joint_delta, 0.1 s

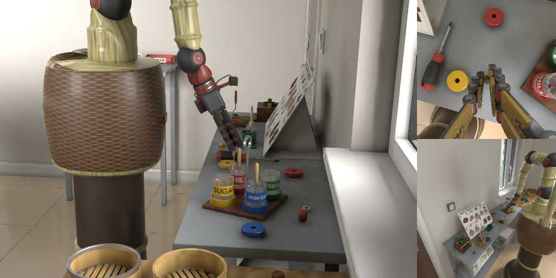R joints 41 4 66 98 102 22 25, 431 -207 108, 44 11 -89, 25 -97 0, 8. Torso joints 425. Camera 472 -1832 603, -7 96 -29, 100 7 1

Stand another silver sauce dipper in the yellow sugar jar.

R501497490510493500507492
